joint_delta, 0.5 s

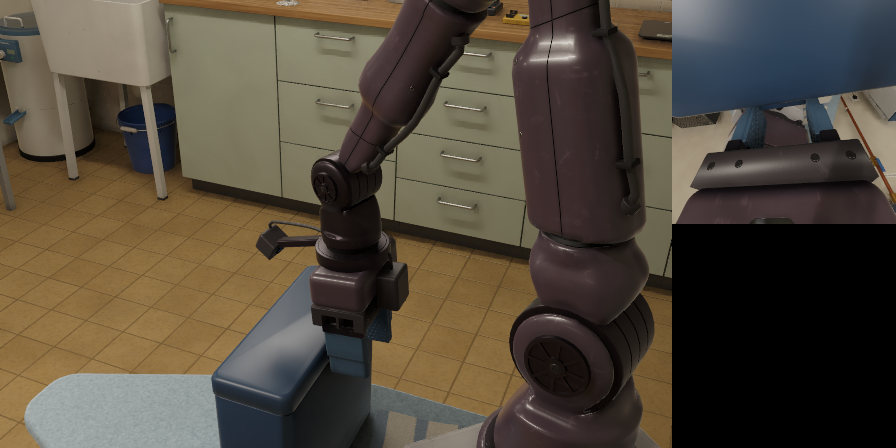R joints -31 7 -7 143 -2 35 -20, 204 87 1062, -7 -7 -100, 71 -70 0, 50. Camera -353 323 1534, 82 -31 -48, -35 -94 0

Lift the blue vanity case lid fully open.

R496436506462495602510499
